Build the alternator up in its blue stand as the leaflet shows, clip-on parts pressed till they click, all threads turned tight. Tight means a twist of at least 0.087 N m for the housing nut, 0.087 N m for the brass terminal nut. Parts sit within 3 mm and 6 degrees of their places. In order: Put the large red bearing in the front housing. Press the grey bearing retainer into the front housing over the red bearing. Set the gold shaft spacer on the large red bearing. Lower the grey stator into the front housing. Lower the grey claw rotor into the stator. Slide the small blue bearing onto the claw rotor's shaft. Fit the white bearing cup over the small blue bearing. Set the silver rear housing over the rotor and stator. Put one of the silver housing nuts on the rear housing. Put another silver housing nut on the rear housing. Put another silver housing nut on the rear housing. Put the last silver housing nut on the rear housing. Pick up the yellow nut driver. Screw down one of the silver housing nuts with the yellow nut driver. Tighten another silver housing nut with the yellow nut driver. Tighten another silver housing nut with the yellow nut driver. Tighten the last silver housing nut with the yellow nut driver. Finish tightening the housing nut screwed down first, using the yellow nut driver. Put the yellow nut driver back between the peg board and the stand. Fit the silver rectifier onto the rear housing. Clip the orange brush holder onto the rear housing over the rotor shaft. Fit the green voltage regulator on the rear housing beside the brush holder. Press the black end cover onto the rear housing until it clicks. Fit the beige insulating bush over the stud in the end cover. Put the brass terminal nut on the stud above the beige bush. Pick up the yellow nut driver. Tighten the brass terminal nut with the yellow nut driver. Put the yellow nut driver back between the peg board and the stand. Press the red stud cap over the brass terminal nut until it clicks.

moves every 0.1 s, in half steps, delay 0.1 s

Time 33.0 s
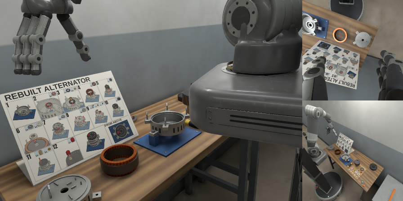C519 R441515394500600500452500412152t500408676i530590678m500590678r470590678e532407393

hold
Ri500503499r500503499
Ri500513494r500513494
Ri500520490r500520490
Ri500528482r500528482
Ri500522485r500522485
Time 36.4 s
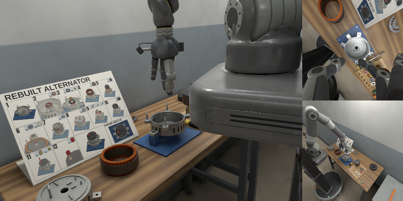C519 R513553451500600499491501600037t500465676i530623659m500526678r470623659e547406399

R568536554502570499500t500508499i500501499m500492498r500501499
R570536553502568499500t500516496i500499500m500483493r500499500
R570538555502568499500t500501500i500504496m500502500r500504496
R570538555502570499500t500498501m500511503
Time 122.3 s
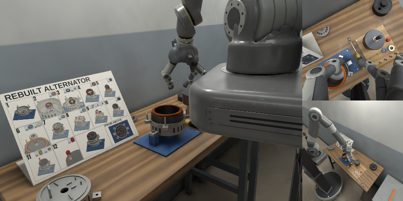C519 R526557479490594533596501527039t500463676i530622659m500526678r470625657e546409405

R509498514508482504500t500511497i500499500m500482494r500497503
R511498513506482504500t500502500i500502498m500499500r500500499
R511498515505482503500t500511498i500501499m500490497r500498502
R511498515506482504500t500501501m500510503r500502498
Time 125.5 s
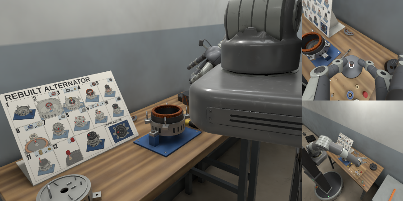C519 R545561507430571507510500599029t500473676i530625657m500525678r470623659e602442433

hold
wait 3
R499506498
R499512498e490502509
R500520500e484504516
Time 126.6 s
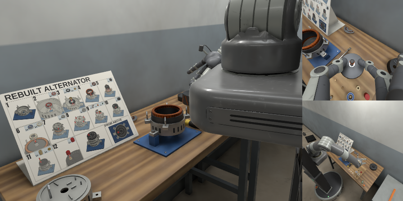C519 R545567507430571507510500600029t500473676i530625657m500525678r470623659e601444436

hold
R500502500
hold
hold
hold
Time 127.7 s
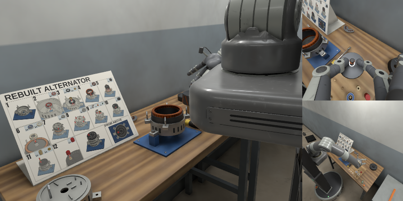C519 R545568507430571507510500599018t500478676i530625657m500519678r470622660e601446437

Rt500504500m500495500
Rt500501500m500495500
Rt500499500m500495500
Rt500501500m500499500
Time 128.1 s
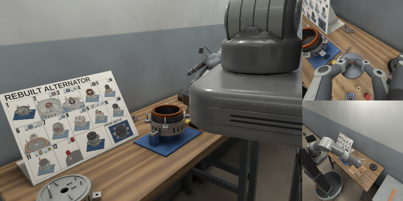C519 R545568507430571507510500599011t500481676i530625657m500515678r470622660e601446437

Rt500513495i500497503m500482492r500501499
Rt500526488i500493506m500466480r500498502
Rt500533482m500455469r500494505
Ri500492506r500492506
Ri500492506m500455470r500491506
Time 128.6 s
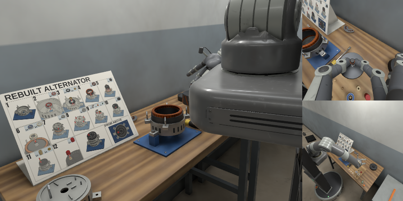C519 R545569507430571507510500600006t500483675i530619662m500512677r470619662e601446437

Ri500492506r500493505
Ri500492505r500492505
Ri500492505r500492505
Ri500492505
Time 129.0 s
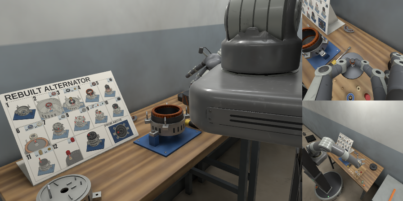C519 R545569507430571507510500600006t500483675i530610668m500512677r470609669e601446437

Ri500492505r500494503
R503496501
Rr500496502
R500492500r500496502
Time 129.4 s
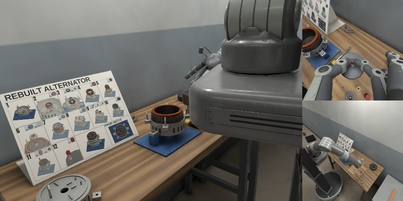C519 R545568507430571507510500600006t500483675i530601674m500512677r470601674e601446437

R500490500
R500486500
R502478499r500497501
R499470498
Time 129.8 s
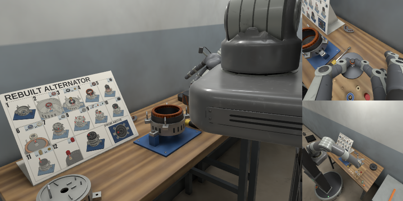C519 R545568507430571507510500599006t500483675i530600675m500512677r470597675e601445436

R501460497
R505444496
R506434498
R501432497
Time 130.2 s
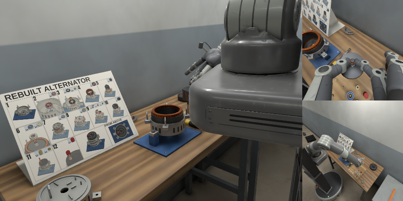C519 R545561507430571507510500599006t500483675i530600675m500512677r470595676e600441434

R498434492e477464480
R496436487e466460480
R489440478e469460476
R483448468e476462472
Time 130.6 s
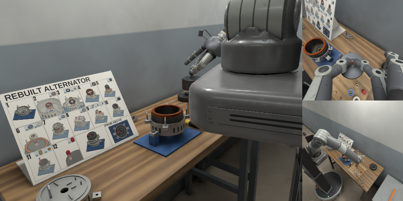C519 R544549506430571507510500599006t500483675i530600675m500512677r470595676e594432429

R478458457e472464471
R471468450e461462471
R466472446e465464469
R466474442e474468464
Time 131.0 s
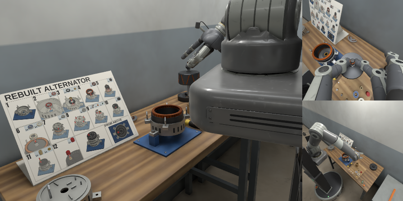C519 R539541497430571507510500599006t500483675i530600675m500512677r470595676e587423422

R468476439
R468476441
R466476442
R466478442e457472464
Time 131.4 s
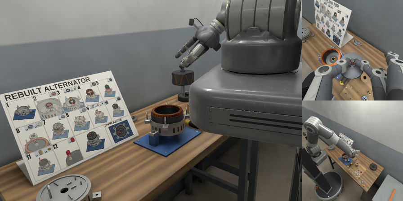C519 R531538485430571508510500599006t500483675i530600675m500512677r470595676e581415413

R466476442
R464476440
R466476442
R466478442
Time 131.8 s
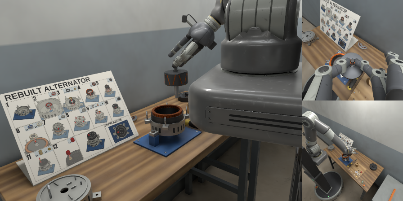C519 R522534472430571508510499599006t500483675i530600675m500512677r470595676e573409404

R468484447
R474492454
R481498462
R487504473
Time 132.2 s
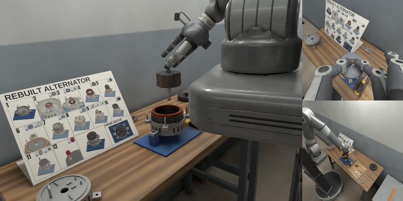C519 R514533459430571508510500599006t500483675i530600675m500512677r470595676e566405394

R492508482
R496510489
R500506494
R503500497
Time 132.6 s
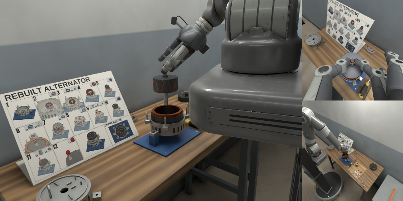C519 R512536456430571507510500599006t500483675i530600675m500512677r470595676e566405396

R504496499
hold
hold
hold
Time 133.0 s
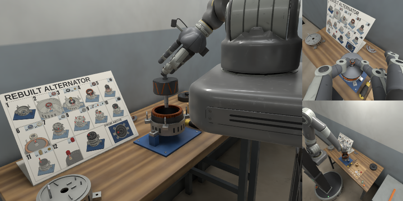C519 R512538456430571507510500599006t500483675i530600675m500512677r470595676e567406397

hold
hold
R504496499
R504502501
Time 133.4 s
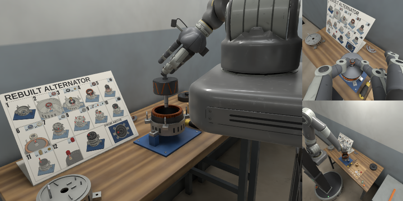C519 R512538456430571507510500599006t500483675i530600675m500512677r470595676e567406397

R505514503
R508526504
R504538501
R504542499
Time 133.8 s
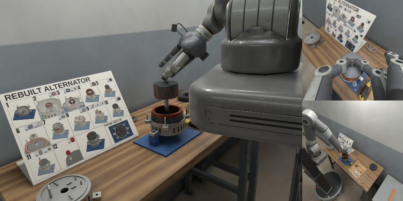C519 R512543456430571507510500600006t500483675i530600675m500512677r470595676e570408403

R503538497e534532546
R503532497e531530538
R506522498500500500500e517524526
R503514497e507518515
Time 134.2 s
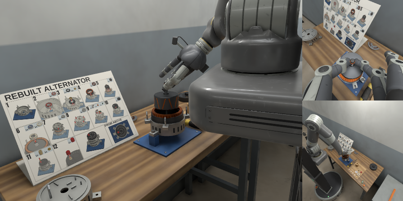C519 R512555457429571507510500600006t500483675i530600675m500512677r470595676e579416416

R503504497e502510506
R503498497e498506501
Re497500497
hold
